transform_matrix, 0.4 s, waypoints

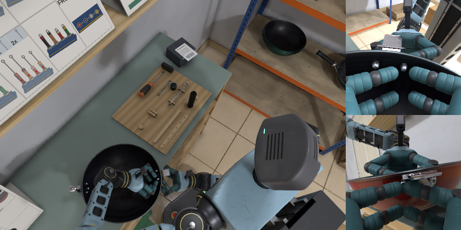R 273 190 62, 50 81 31, 87 -47 -16, 0, tips 19 -7 109, 19 8 109, -19 6 111, -19 -7 112. L 275 195 61, -41 -71 -57, -90 41 14, 12, tips 19 14 109, 19 -14 109, -19 -14 109, -19 14 110. Base. Camera 105 348 1090, 32 -34 -88, -60 -80 9
right matrix: -0.013 0.868 0.496 0.273 -0.347 -0.470 0.812 0.190 0.938 -0.161 0.307 0.062; gripper: 0.000; thumb: 0.019 -0.007 0.109; index: 0.019 0.008 0.109; middle: -0.019 0.006 0.111; ring: -0.019 -0.007 0.112
left matrix: -0.132 -0.902 -0.412 0.275 -0.574 0.408 -0.710 0.195 0.808 0.143 -0.571 0.061; gripper: 0.012; thumb: 0.019 0.014 0.109; index: 0.019 -0.014 0.109; middle: -0.019 -0.014 0.109; ring: -0.019 0.014 0.110
base: 0.000 0.000 0.000

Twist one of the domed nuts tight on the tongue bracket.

right matrix: -0.017 0.864 0.503 0.272 -0.347 -0.477 0.808 0.190 0.938 -0.160 0.308 0.062; thumb: 0.019 -0.004 0.106; index: 0.019 0.002 0.105; middle: -0.019 0.004 0.109; ring: -0.019 -0.004 0.111
left matrix: -0.143 -0.901 -0.409 0.275 -0.567 0.413 -0.712 0.194 0.811 0.130 -0.570 0.061; gripper: 0.000; thumb: 0.019 0.006 0.109; index: 0.019 -0.006 0.109; middle: -0.019 -0.006 0.109; ring: -0.019 0.006 0.110
base: 0.000 0.001 0.000
